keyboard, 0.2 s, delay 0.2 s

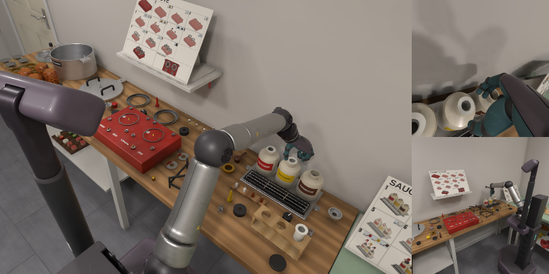R 394 776 801, 0 100 4, 100 0 6, 53, tips 15 13 124, 24 80 126, 6 81 125, -10 41 64, -22 39 59. Base. Camera 942, 3 65 76, 100 -5 0

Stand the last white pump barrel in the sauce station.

> a6 r3 s44 e3 x1
